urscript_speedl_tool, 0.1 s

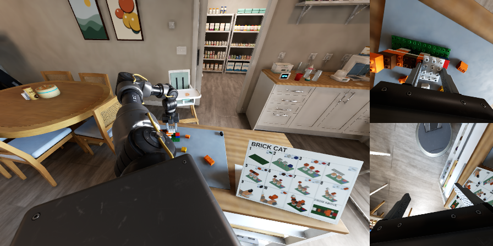R 340 320 -83, 0 100 0, -39 0 92, 110. L -95 592 670, 0 100 0, 100 0 5, 47. Base. Head 67 39. Camera 689, 0 63 78, 100 0 0

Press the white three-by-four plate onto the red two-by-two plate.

speedl(in_tool([0.000, 0.000, 0.000, 0.00, 0.00, 0.00]), a=5) # right
rq_move(0) # right
speedl(in_tool([0.000, 0.000, 0.000, 0.00, 0.00, 0.00]), a=5) # left
rq_move(116) # left
set_base([0.000, 0.000, 0.00])
set_head([0.00, 0.00])
